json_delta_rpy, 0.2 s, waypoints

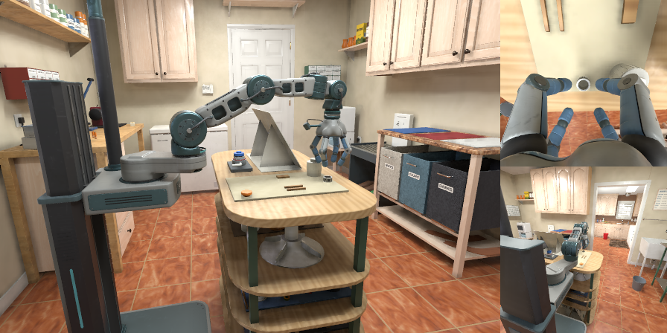R 740 -8 91, -1 0 -100, 74 67 -1, 64, tips 0 -41 157, 41 0 157, 0 42 158, -41 0 157. Base. Camera 216 -1033 356, 20 95 -25, 98 -21 -2

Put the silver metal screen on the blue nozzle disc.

{"arm": {"position": {"x": 0.4, "y": 2.0, "z": -22.0}, "rotation": {"roll": -0.1, "pitch": -0.4, "yaw": 0.0}, "thumb": {"thumb_x": 0.0, "thumb_y": -0.4, "thumb_z": -0.1}, "index": {"index_x": 0.4, "index_y": 0.0, "index_z": 0.0}, "middle": {"middle_x": 0.0, "middle_y": 0.8, "middle_z": -0.1}, "ring": {"ring_x": -0.4, "ring_y": 0.0, "ring_z": 0.0}}}
